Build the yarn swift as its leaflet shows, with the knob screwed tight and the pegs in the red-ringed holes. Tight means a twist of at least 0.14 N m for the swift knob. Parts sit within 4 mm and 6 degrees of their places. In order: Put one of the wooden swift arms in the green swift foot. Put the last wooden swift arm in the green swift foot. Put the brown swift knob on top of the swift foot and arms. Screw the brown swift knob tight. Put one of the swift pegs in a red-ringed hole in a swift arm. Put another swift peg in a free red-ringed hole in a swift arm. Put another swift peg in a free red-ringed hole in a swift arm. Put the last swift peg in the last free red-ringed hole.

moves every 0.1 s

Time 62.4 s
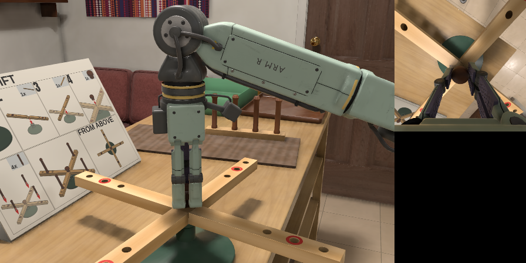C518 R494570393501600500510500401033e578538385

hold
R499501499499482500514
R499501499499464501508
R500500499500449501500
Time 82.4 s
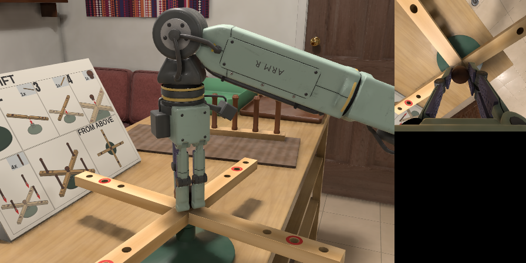C518 R494570393501600500533500406033e578539385

R500499499500521501500
R500499499500521501500
R500499499500520500500
R500499499500513500500
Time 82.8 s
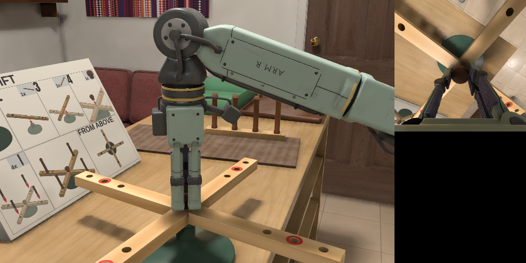C518 R494570393501600500506500400033e578539385

hold
hold
R500499499500500500515
R500499499500500500509
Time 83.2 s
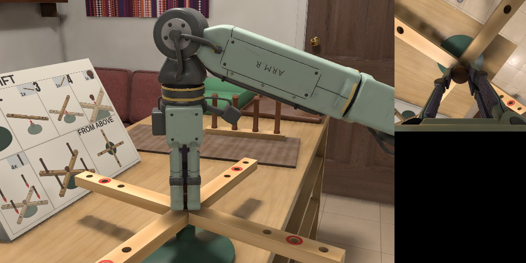C518 R494570393501600500504500400035e578540385

hold
hold
hold
hold
R500500500500485500500
